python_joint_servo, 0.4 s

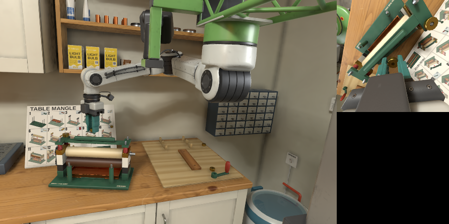R joints -3 98 -102 103 95 -77 -28, 714 392 1119, 0 0 -100, 73 68 0, 26. Torso joints 575. Base. Camera -210 300 1423, 94 -25 -23, -24 -97 6
arm.servo_j([-0.053, 1.704, -1.785, 1.801, 1.650, -1.335, -0.491])
arm.gripper.move(0.026)
torso.move(0.575)
base.move(0.000, 0.000, 0.000)

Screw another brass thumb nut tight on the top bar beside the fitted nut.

arm.servo_j([-0.301, 1.680, -1.758, 1.565, 1.675, -1.384, -0.750])
arm.gripper.move(0.015)
torso.move(0.574)
